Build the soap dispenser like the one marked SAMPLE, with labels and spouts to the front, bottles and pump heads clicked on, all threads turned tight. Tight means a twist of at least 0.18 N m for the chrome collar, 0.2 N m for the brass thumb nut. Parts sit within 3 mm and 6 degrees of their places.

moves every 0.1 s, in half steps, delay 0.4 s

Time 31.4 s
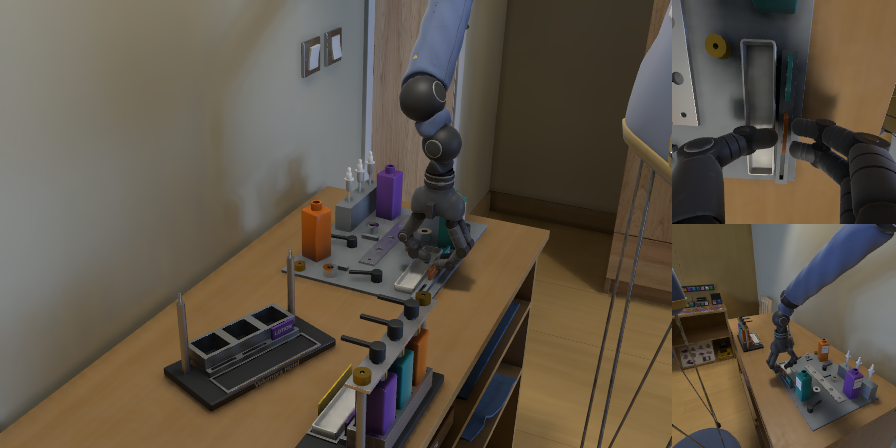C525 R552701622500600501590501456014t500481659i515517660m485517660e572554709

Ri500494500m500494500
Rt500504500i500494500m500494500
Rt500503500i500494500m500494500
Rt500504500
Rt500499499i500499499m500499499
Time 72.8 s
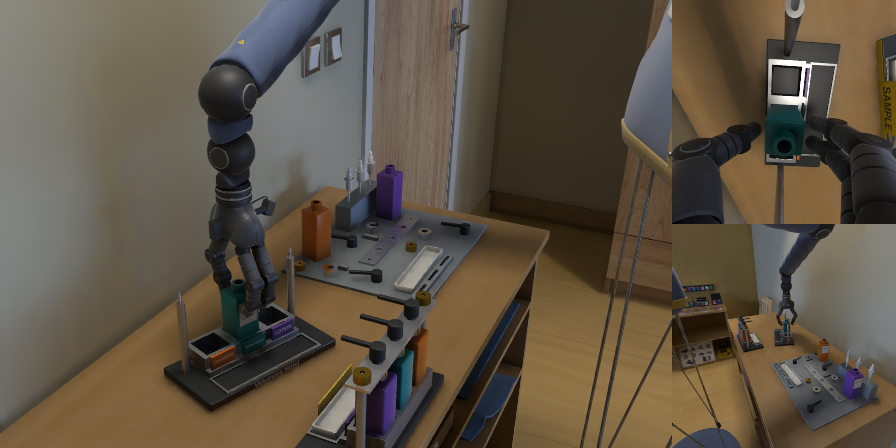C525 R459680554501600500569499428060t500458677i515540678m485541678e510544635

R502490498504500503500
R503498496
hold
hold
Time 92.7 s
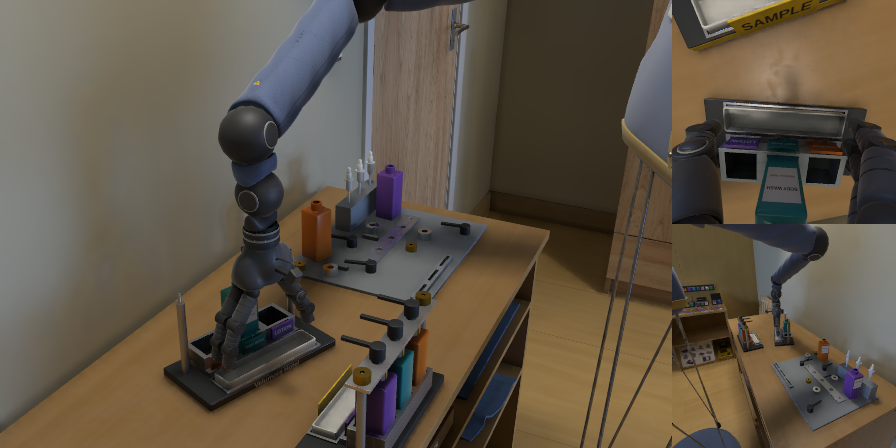C525 R472693541501600500428501431152t500407676i515592677m485592677e512563630

R502430500t500511499i500488500m500488500e496460512
R504412501500496498500t500509500i500489500m500489500
R502404502500478498500t500507500i500489500m500490500
R502406510500456500500t500506500i500489500m500489500
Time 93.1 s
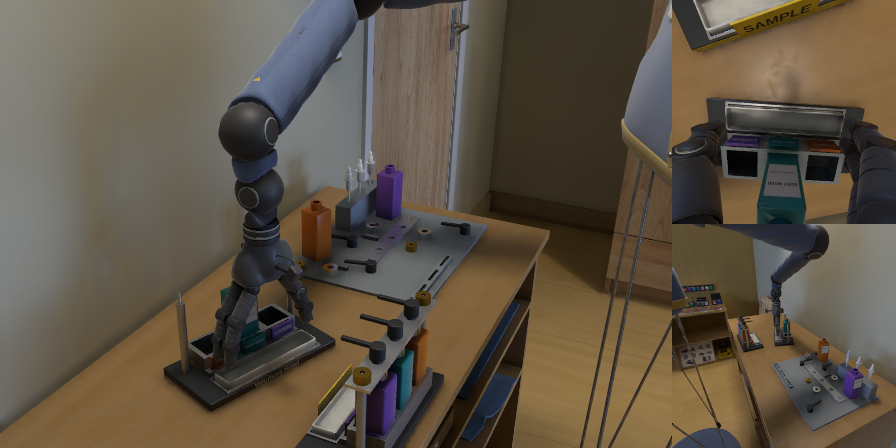C525 R472690541501600500428501431150t500413677i515585678m485586678e511562631

R507418531500442500500t500506500i500489500m500489500
R512430554500434498500t500507500i500489500m500489500e512432544
R514450571500432498500t500508500i500489500m500489500e517416549
R514468581500432500500t500508500i500489500m500489500e524424558
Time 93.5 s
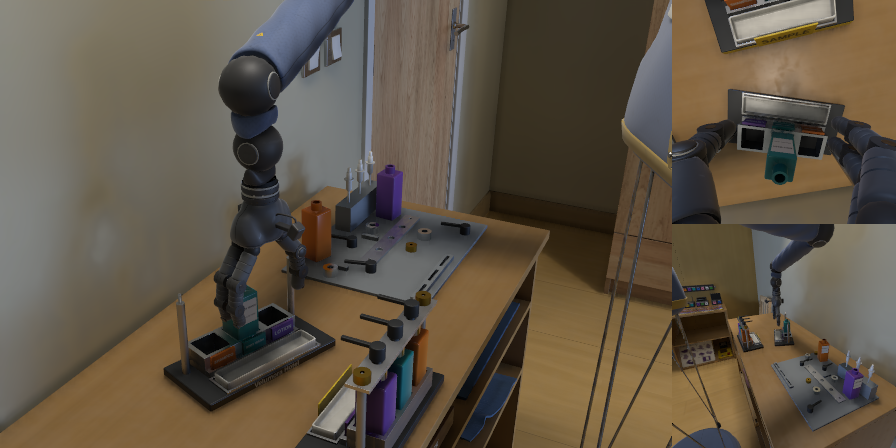C525 R472672542501600500437500423123t500425677i515571678m485571679e511551634

R518484586500432500500t500508500i500489500m500489500e531454565
R517490588500432500500t500509500i500488500m500489500
R517496589500430498500t500509500i500490500m500490500
R517498588500432498500t500509500i500495500m500495500
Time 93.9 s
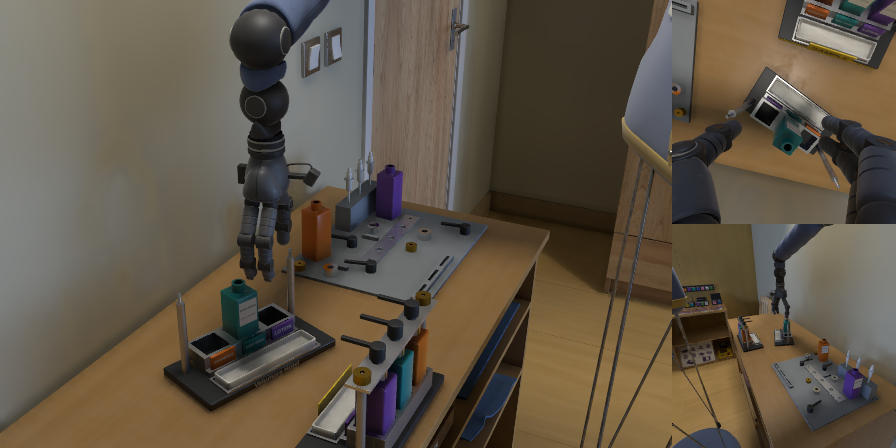C525 R474658555501600500482500402101t500434677i515557678m485558678e514534644

R519498590500432500500t500509500i500497500m500496500e544500569
R519496590500430502500t500511500e546496568
R519496590500430500500t500501499i500496499m500496499
R517496588500432500500t500502500i500499500m500499500
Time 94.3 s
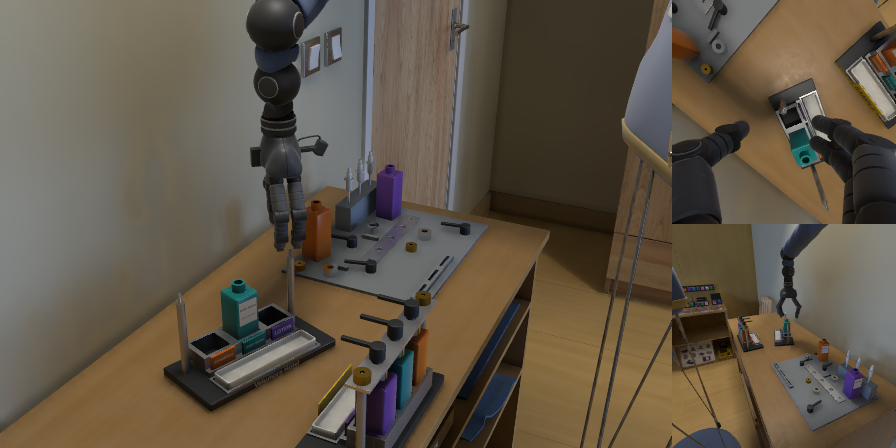C525 R478657575501600500534500406078t500444677i515545678m485545678e521526660

R517498588502430500500t500502500i500499500m500499500
R517498588502430502500t500507500i500497500m500497500e550488556
R517498588500432500500t500501500i500500499m500500499e554490557
R517496589500432500500t500501500i500501500m500501500e558504559
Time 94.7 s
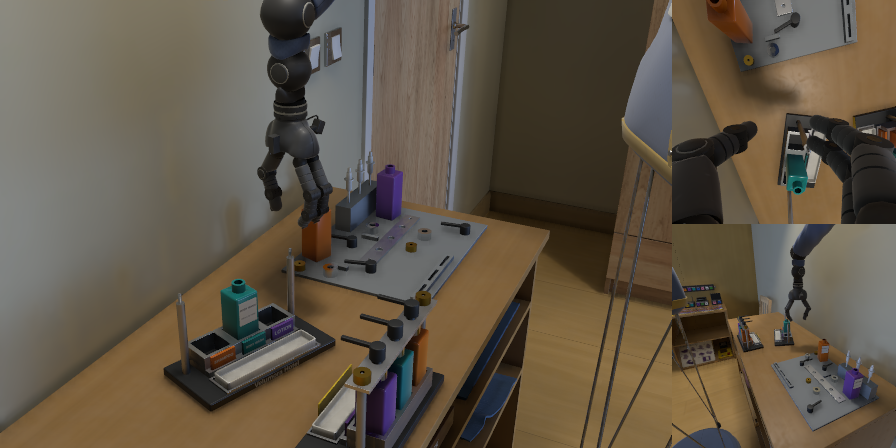C525 R481657595501600500577499436067t500452677i515542678m485542678e532524675

R517496588500432500500e562510560
R515498587500430502500e564522558
R517506588502430502500e563528554
R516512583502432502500e556518545
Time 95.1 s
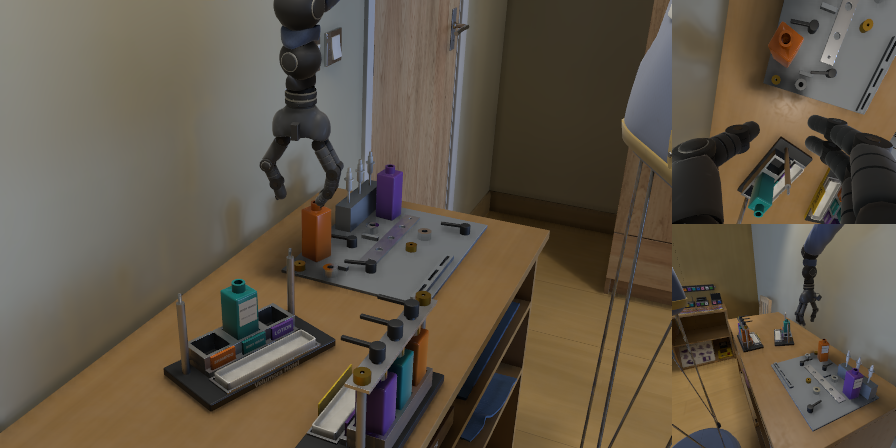C525 R485657615500600500599500484062t500456677i515541678m485541678e544521688

R516534569502434500500e543536535
R511550550502438500500
R506550527502454500500
R503538509500474500500
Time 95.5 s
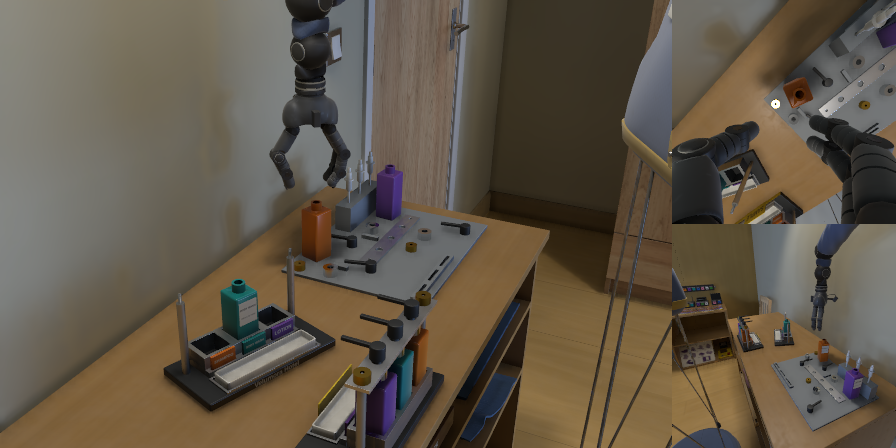C525 R488658635499600500593501537064t500456677i515542678m485542678e558525701

R502518498500488500500
hold
R504496499
hold
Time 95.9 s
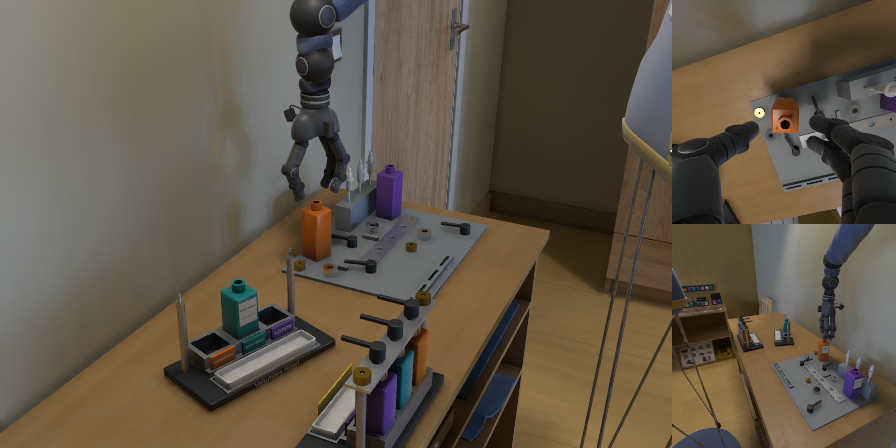C525 R489669645500600500571500570064t500456677i515542678m485542678e563531706

hold
hold
R501512496
R503528496
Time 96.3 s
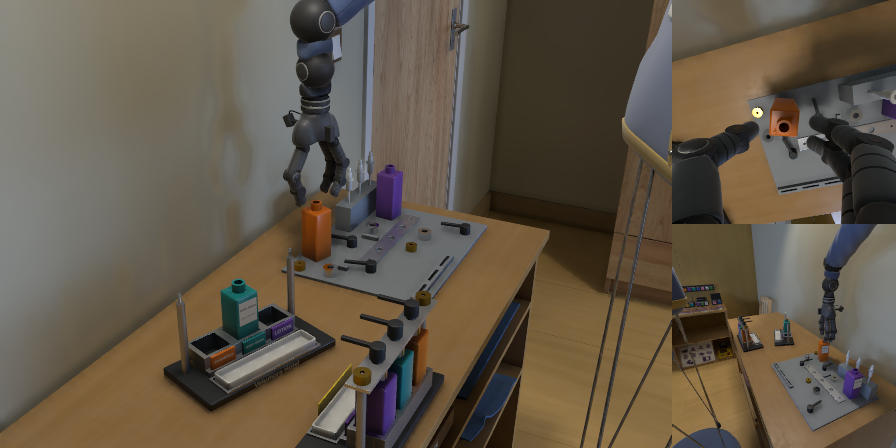C525 R490671645500600500569500572064t500456677i515542678m485542678e563532706

R505540497
R504544499502500502500
R505538497
R505526497
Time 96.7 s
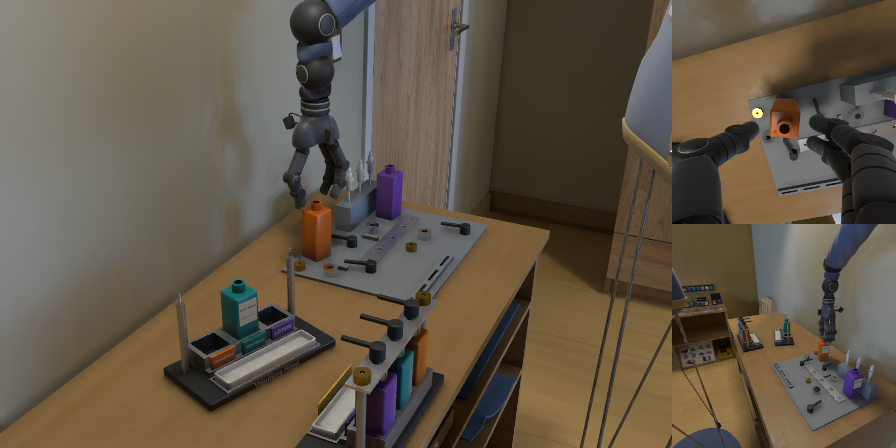C525 R490673645500600500569501572064t500456677i515542678m485542678e563532705

R502510498
hold
hold
R502498498
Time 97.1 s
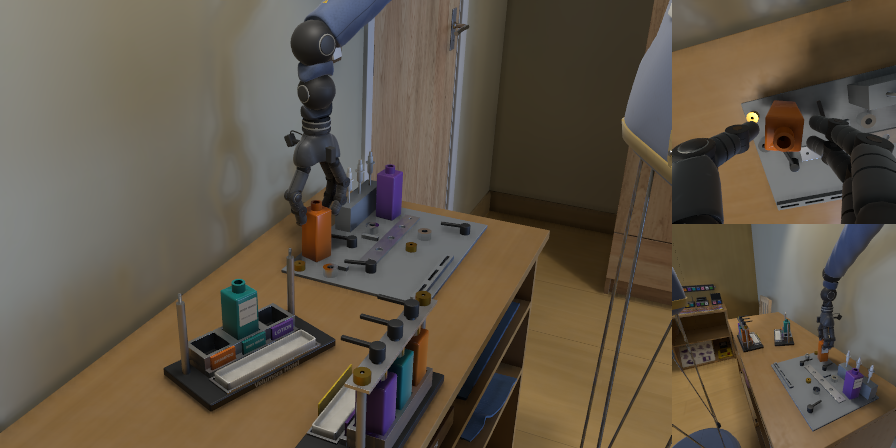C525 R490682645499600500569500572064t500456677i515542678m485542678e561537704

R502498498t500504500i500496500m500496500
Rt500505500i500495500m500495500
Rt500505500i500495500m500495500
Rt500505500i500495500m500495500
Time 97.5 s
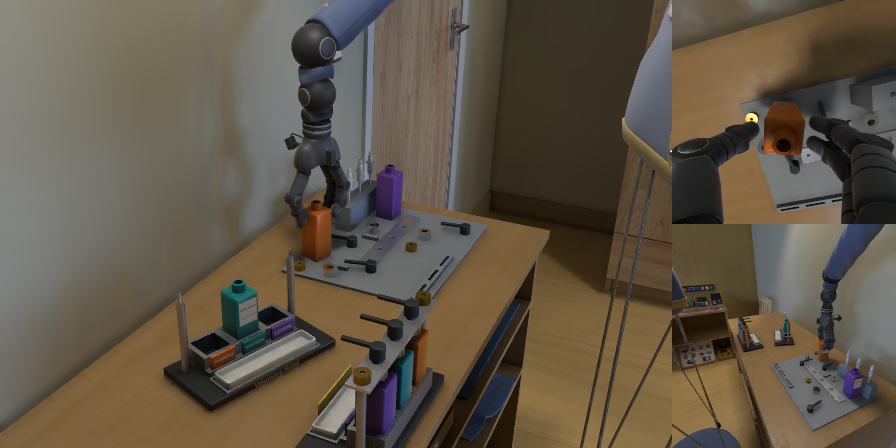C525 R490683645499600500569501572064t500456677i515542678m485542678e560538704

Rt500506500i500495500m500495500
Rt500506500i500495500m500495500
Rt500506500i500495500m500495500
Rt500501500i500495500m500495500
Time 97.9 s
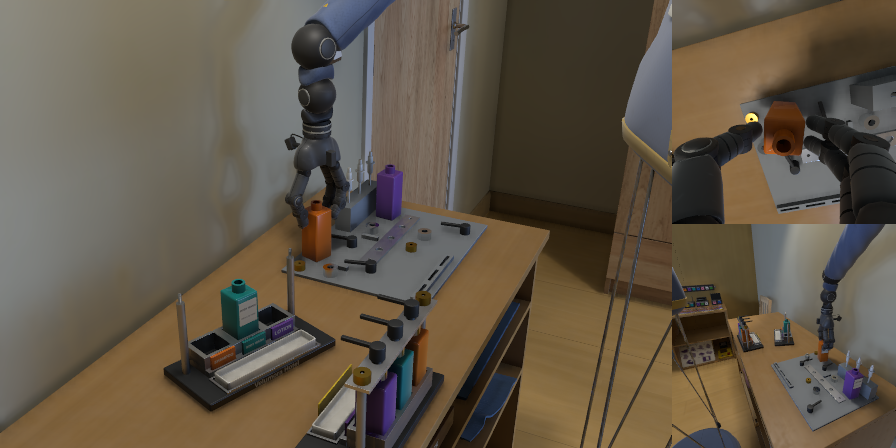C525 R490684645499600500569501572055t500460677i515538678m485538678e560538704

Rt500507498i500495499m500495499
Rt500520493i500486496m500486496
Rt500533487i500477492m500477492
Rt500534486i500475491m500475491
Rt500534486i500474491m500474491
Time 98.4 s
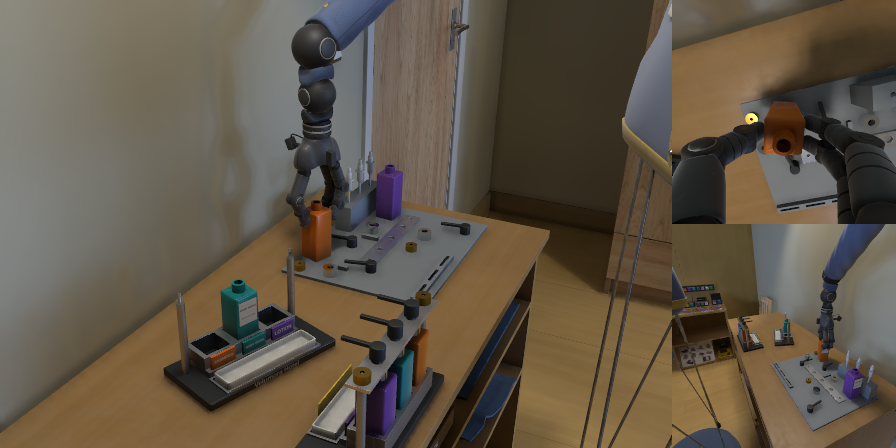C525 R490684645499600500569501572045t500465677i515533678m485533679e560538704

hold
hold
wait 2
R502494498
hold
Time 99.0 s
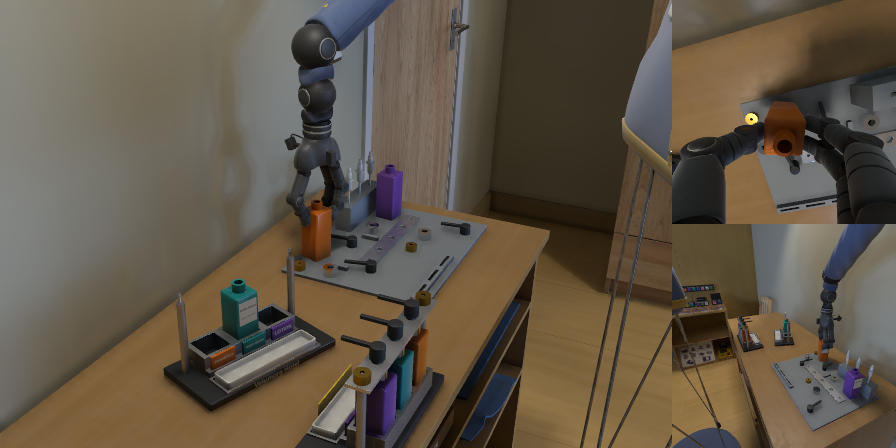C525 R490684645499600500569500572041t500468676i515532678m485532678e560538704

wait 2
R501474496500504500500
R501448496500510500500e509480507
R500424490500520500500e511470508
R497406481500528500500e509470505
R489400468500534500500e498468498
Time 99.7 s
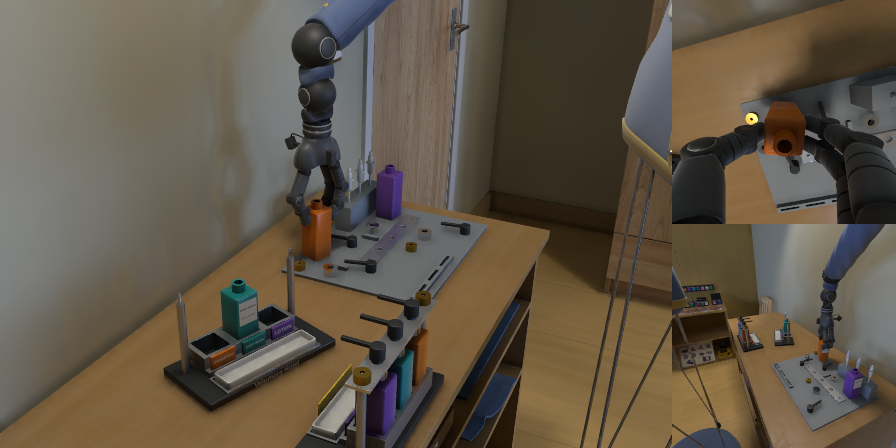C525 R490683645499600500569501572041t500468676i515532678m485532678e560538704

R482404455500534498500e484468487
R477416440500534498500e467470475
R472428427500534498500e453476463
R468440416500534498500e442478453
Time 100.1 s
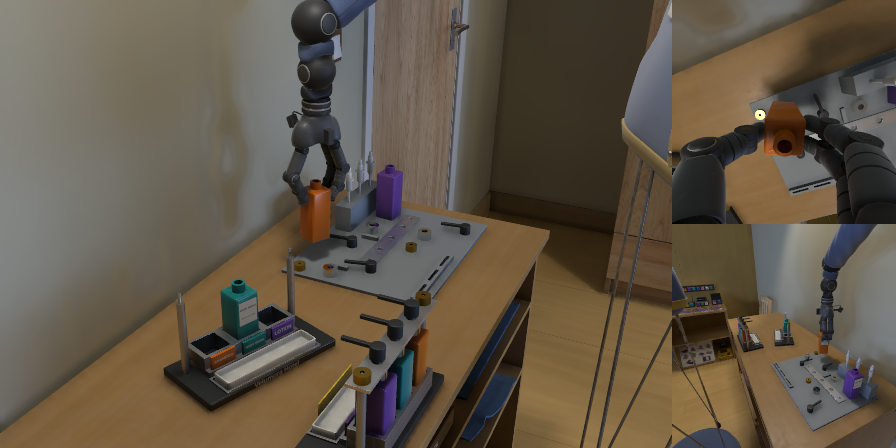C525 R490668643498600500579501562041t500468676i515532678m485532678e563532706

R465454412500534498500e437484446
R465466408500534498500e436492442
R464474406500532500500e436494438
R464484404500532500500e435496434
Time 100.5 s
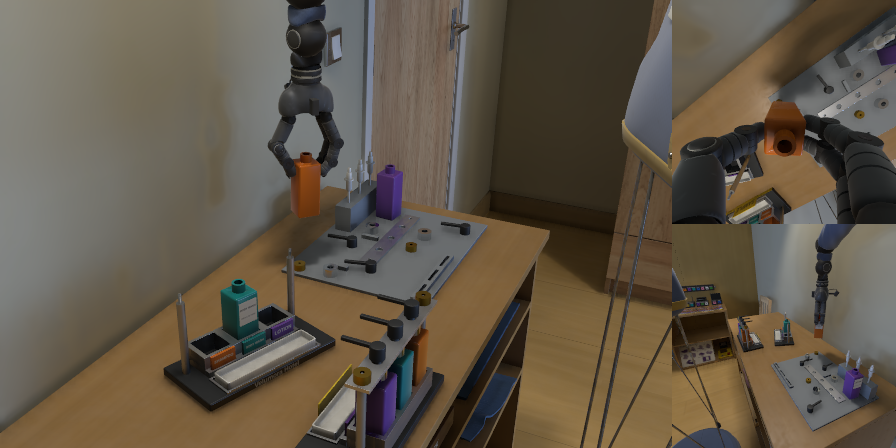C525 R484650631499600500592501539041t500468676i515532678m485532678e557525701

R464488404500534500500e433480421
R464492402500534500500e436478418
R462494403500534500500e441498420
R462496403500534500500e445512423
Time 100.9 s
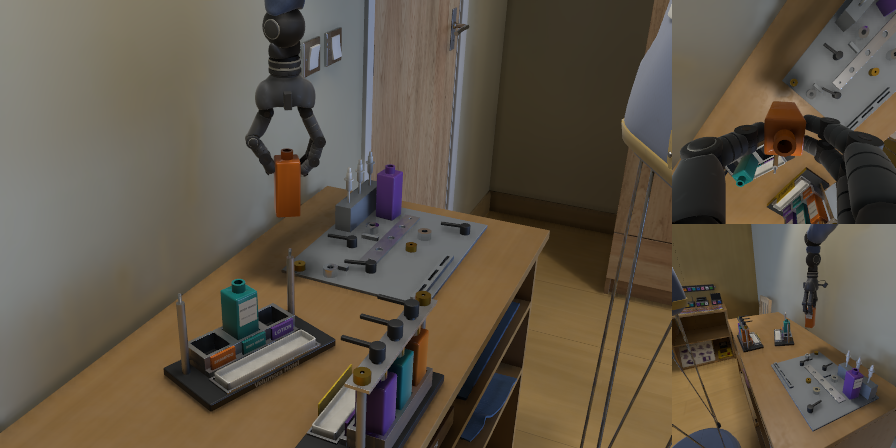C525 R476643611500600500599500514041t500468676i515532678m485532678e543521687

R464498404500532500500e449518424
R464498402500532500500e450498414
R464498402500534500500e453484406
R462494401500534502500e459496411
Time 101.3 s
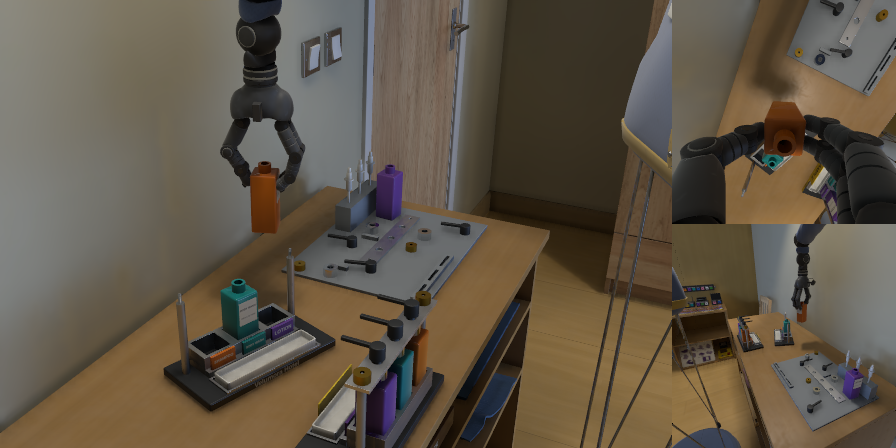C525 R467641590501600501599499487041t500468676i515532678m485532678e528518669

R462496403500532502500e462512413
R463508408500532500500
R467526410500534500500
R476554432500534502500
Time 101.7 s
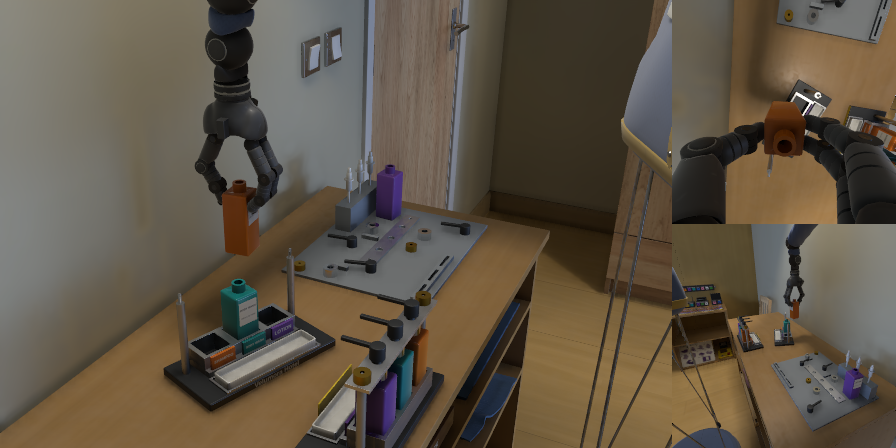C525 R458642568502600500592498462041t500468676i515532678m485532678e517517649

R483576453500532502500
R493590479500520502500
R501592494e491564478
R504572503t500533487m500473491e496544487
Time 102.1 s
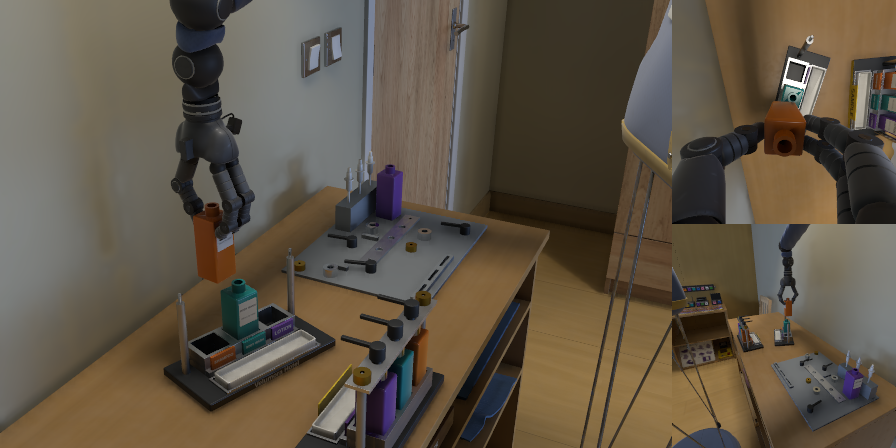C525 R450644548503600500579498439041t500468676i515532678m485532678e509522629

R504548501
R504522499
R504506499
hold
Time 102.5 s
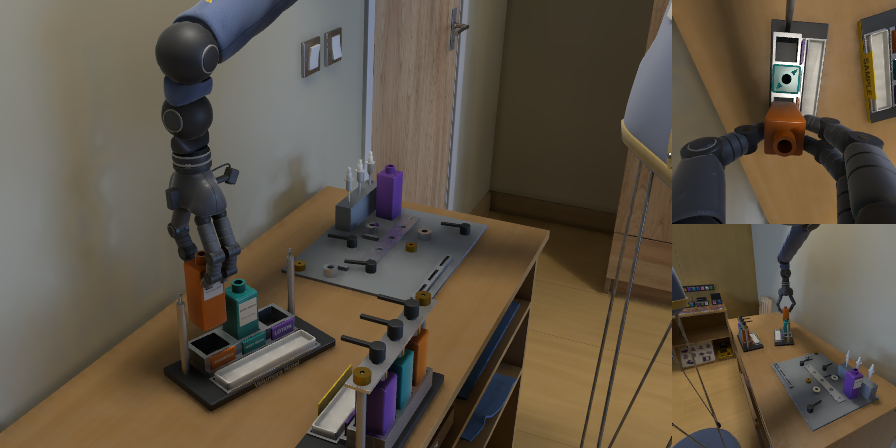C525 R447664541502600500569498428041t500468676i515532678m485532678e506535621

hold
hold
hold
hold
